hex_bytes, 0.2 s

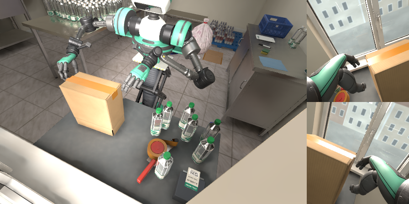R -413 520 661, 16 84 -52, -29 -46 -84, 60, tips 15 9 124, 24 84 126, 6 84 125, -10 40 66, -22 39 60. L -88 474 552, -44 87 -23, 27 38 89, 60, tips 15 -9 124, 24 -85 126, 6 -85 125, -10 -41 66, -22 -39 60. Base. Camera 792, 6 72 70, 100 -8 0

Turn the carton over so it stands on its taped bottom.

8008008008008008005EF8008008008008008008008008008008008008008008007FA88794C8188067DF5D8800800800800800800800800800800800800800800800800800800
